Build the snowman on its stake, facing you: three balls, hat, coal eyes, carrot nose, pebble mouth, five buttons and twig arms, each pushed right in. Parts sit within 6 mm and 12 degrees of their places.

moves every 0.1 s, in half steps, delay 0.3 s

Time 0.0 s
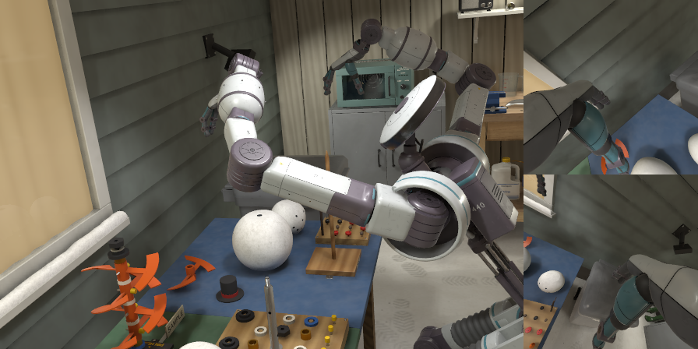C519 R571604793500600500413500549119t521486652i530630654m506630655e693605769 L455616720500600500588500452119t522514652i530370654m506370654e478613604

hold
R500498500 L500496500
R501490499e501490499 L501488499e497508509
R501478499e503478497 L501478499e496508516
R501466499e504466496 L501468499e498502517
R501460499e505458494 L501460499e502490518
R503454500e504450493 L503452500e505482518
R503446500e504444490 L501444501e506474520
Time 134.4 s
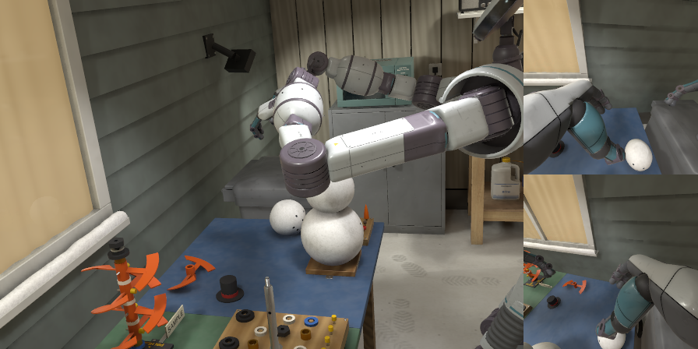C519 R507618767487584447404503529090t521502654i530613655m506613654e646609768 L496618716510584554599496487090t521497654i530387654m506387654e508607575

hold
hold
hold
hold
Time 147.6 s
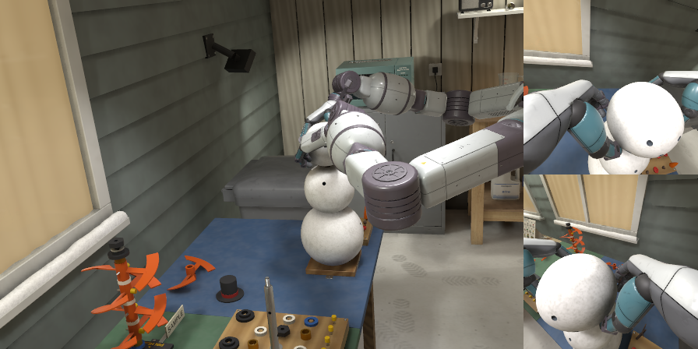C519 R537634699505586450400507502070t518512653i530602655m506602654e668623742 L534636668520577560597492478070t519487653i529397655m506398654e555610515

Rt504508500 Lt503490500i500507500
Rt504505500i500496500 Li500506500
Rt504503500i500497500 Lt504494500i501505500
Rt505502501i500498500m500501500 Lt504497500i501503500m500499500
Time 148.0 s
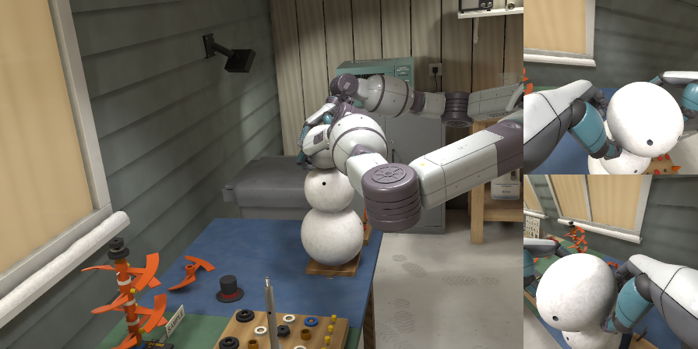C519 R537635699505586450400507501066t517515653i530602655m506599654e668623742 L534636668519577560598492480067t518485653i529397655m506401654e555611515

R501496496 L500498503t504499500i501502500
R503496494t505502501i501499500
Rt505502500 L500498503t504499500m500499500
R501498496 Lt504499500i500501500
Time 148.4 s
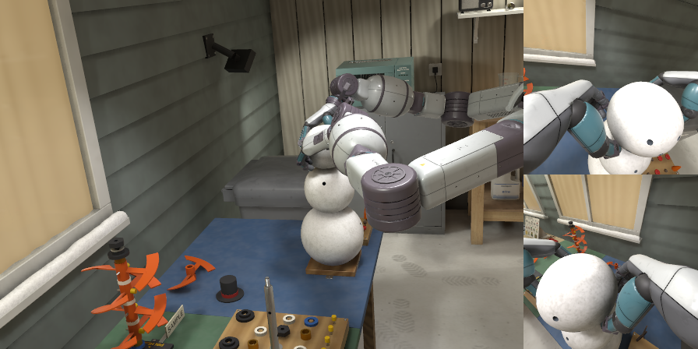C519 R537635699505586450400507501067t517514653i529602655m506600654e668623742 L534637668519577560598492480066t518485653i529397655m506401654e555611515

R501504496 L500504503t504499500
R501510496 L503508503
R501508496 L503508503
hold
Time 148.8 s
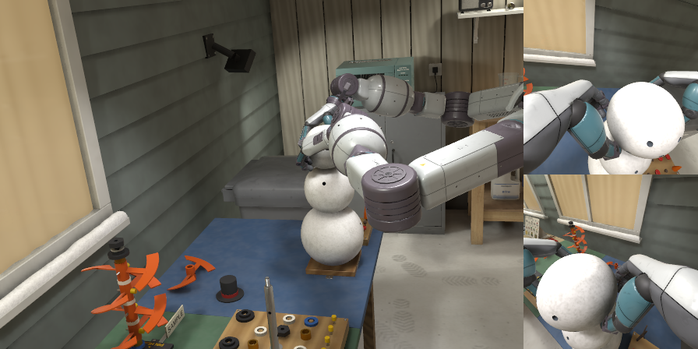C519 R537635699505586450400507501067t517514653i530602655m506600654e668623742 L533637668519577560598492480068t517487653i529397655m506400654e555611515

Rt504501500
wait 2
R500504497 L501504501i501501500
R500508497m500501500 L500510500
R500514500 L499514499m500499500
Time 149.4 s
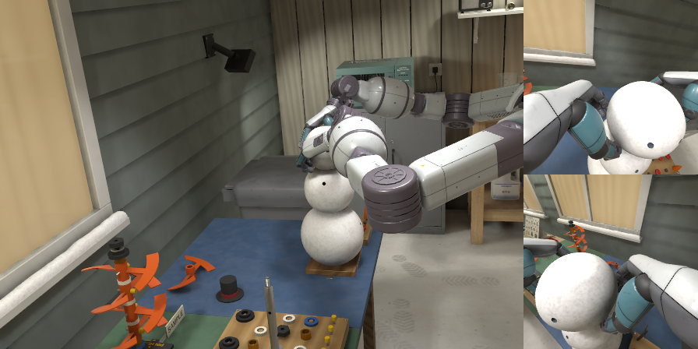C519 R537637699505586450400507501067t518514653i530602655m506600654e669624742 L534638668519577560598492480068t518487653i529397655m506400654e555611515

R499512504t502501500i500500499m500502500 L497512494t502499500
R499510513 L497510489
R499504518t501499500i500502500m500502500 L497504483t501501500i500499500m500498500
R499496521t500495500i500505500m500505500 L495496479t501505500i500495500m500494500
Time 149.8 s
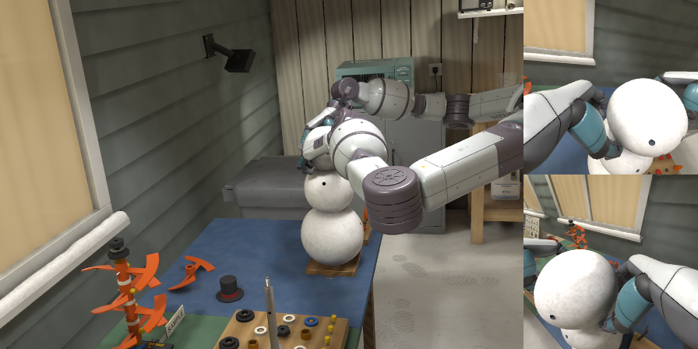C519 R537639699505586450400507501066t521514653i530601655m506601654e669625741 L533641668519577560598492480067t521486653i530398655m506399654e556612515

R498490520t500494500i500505500m500505500 L494490480
R498492514i500504500 L495492487
Rm500502500 L498496496t500502500
R500500500
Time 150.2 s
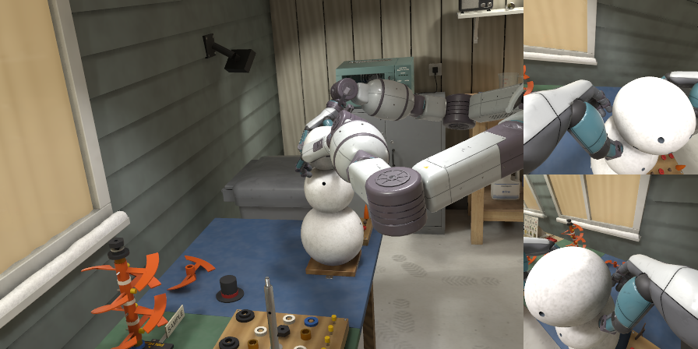C519 R537639703505586449400507501074t521511653i530605654m506605654e669625742 L532641664519577560598492480074t522489653i530395655m506394654e557611511

R500498500
hold
hold
hold
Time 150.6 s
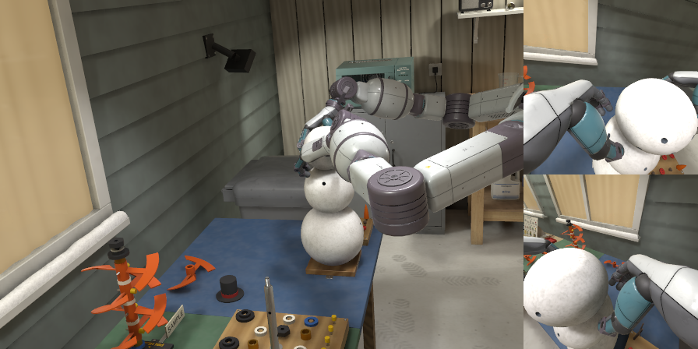C519 R537638704505586449400507501078t521509653i530607654m506607654e669625742 L532640664519577560598492480077t522491653i530393655m506393654e557611511

hold
R501500499
hold
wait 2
R507486501500508503500 L492480500501512501500
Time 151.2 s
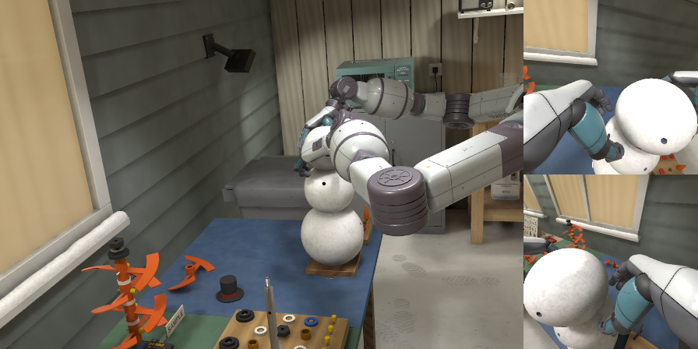C519 R537638704505586450400507501078t521509653i530607654m506607654e669625742 L532640664519577560598492480077t522491653i530393655m506393654e557611511

R514472502500516503500e529490522 L484460502502522504500
R524456504502524504500 L477432501502530504500e497466494
R528446505502526504500 L479418499500528506500e494466500
R523430508502520504500 L471400492499518504500e493462504
R517422514502510504500 L464404485496508504500t500501500i500499500m500499500e490466510
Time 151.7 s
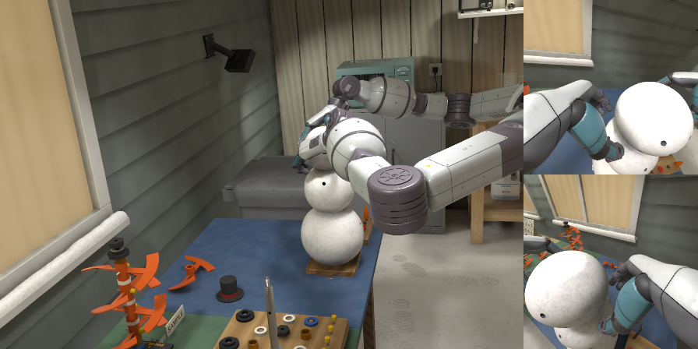C519 R538635704500586450401505509078t521509653i530607654m506607654e674623745 L530635664524577559595493470077t522491653i530393655m506393654e557608510

R521424528506500505500 L437422482489500506500t500502500i500497500m500498500
R535442541509494508500 L412454480480498509500
R548472554513490512500 L396480482476496511500m500498500
R560498562516490515500 L395496483476496511500
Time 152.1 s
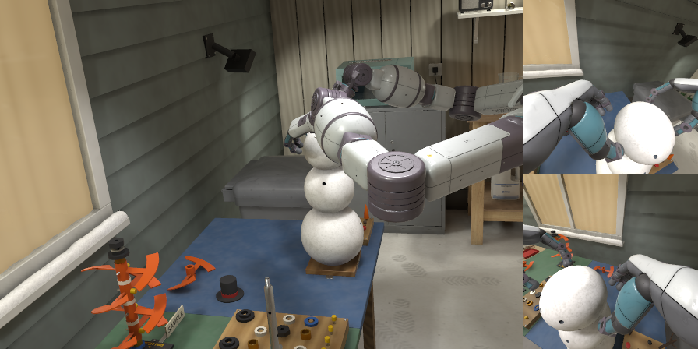C519 R543620706491587451402501520078t521509653i530607654m506607654e678617749 L524616662527579555591496460078t522491653i530393655m506393654e555601512

R565518562519488515500 L396516485475496512500
R567522560519488515500e587516524 L398528483475496512500e484490543
R564524558517486516500e590514521 L400546483478496512500e487494540
R563526559517488516500 L408562484479496511500e490502534
